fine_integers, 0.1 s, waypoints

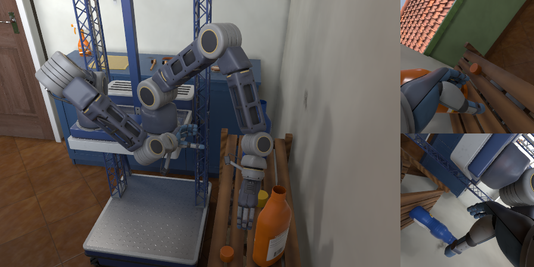R 345 313 179, -41 88 -22, -91 -42 0, 81, tips 13 -10 103, 18 89 104, 4 90 105, -10 90 102. L 575 487 74, 0 0 -100, -100 9 0, 62, tips 13 -5 105, 18 -79 106, 3 -79 105, -11 -79 102. Camera 1254 464 768, -84 -13 -52, -16 99 0
34508,31264,17937,-17228,10933,13688,8060,1277,-1043,10321,1793,8903,10377,350,9010,10497,-1049,8980,10236,57549,48674,7378,21176,-23132,-7,6168,1281,-454,10533,1775,-7866,10612,337,-7898,10510,-1079,-7902,10227

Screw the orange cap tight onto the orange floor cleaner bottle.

34495,31223,17880,-17253,10908,13699,8060,1261,-1044,10320,1791,8908,10374,353,9063,10542,-1043,8976,10240,64115,45634,7378,21191,-23159,4,6272,1271,-359,10521,1776,-7797,10557,337,-7721,10508,-1082,-7820,10229
